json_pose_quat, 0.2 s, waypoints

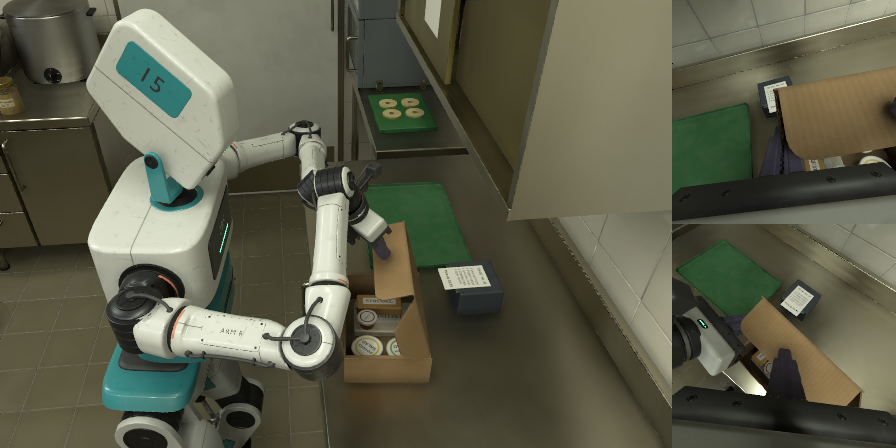R 477 31 1110, 39 31 -87, 62 -78 0, 0. L 516 147 1019, 73 -1 -68, -2 -100 -1, 2. Base. Camera 399 -917 1916, -2 79 -61, 100 2 0
{"right": {"position": [0.477, 0.031, 1.110], "rotation": [0.083, -0.913, -0.317, -0.243], "gripper": 0.000}, "left": {"position": [0.516, 0.147, 1.019], "rotation": [0.002, -0.917, 0.013, -0.399], "gripper": 0.002}, "base": [0.000, 0.000, 0.000]}

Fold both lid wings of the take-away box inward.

{"right": {"position": [0.474, 0.013, 1.140], "rotation": [0.082, -0.915, -0.316, -0.239]}, "left": {"position": [0.507, 0.148, 1.029], "rotation": [0.012, -0.921, 0.006, -0.389], "gripper": 0.030}}
